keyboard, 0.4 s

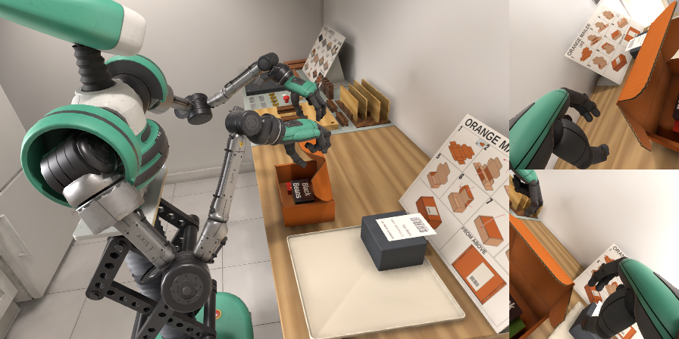R 90 417 691, 34 93 15, 83 -37 42, 44, tips 15 18 124, 24 76 126, 6 77 125, -10 40 66, -21 39 60. L 130 453 991, 24 97 -4, -79 22 58, 44, tips 15 -17 124, 24 -76 125, 6 -76 126, -10 -40 67, -22 -39 60. Base. Camera 1549, -6 54 84, 99 12 0

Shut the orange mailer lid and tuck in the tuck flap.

R> d35 f23 s3 k6 q10 j4 x1 L> x1
